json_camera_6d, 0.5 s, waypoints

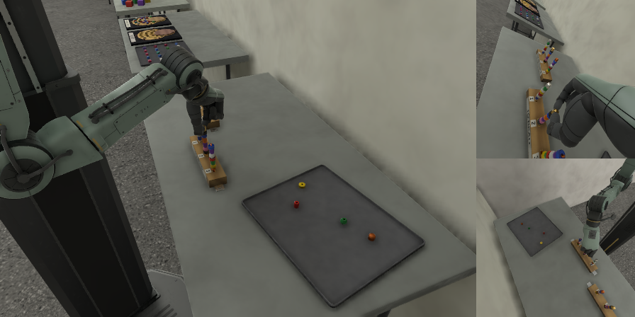R -93 -80 897, 3 79 61, 28 -59 75, 2, tips 22 40 129, 25 68 131, 8 54 78, -13 50 69. Base. Camera 594, -3 -79 -61
{"arm": {"position": [-0.093, -0.080, 0.897], "rotation": [-0.960, -0.147, 0.239, 0.279, -0.595, 0.754], "gripper": 0.002, "thumb": [0.022, 0.040, 0.129], "index": [0.025, 0.068, 0.131], "middle": [0.008, 0.054, 0.078], "ring": [-0.013, 0.050, 0.069]}, "base": [0.000, 0.000, 0.000]}

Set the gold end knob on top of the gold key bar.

{"arm": {"position": [-0.093, -0.078, 0.897], "rotation": [-0.751, -0.386, 0.536, 0.660, -0.472, 0.585], "gripper": 0.001, "thumb": [0.023, 0.046, 0.127], "index": [0.026, 0.063, 0.128], "middle": [0.008, 0.054, 0.077], "ring": [-0.013, 0.052, 0.068]}, "base": [0.000, 0.000, 0.000]}
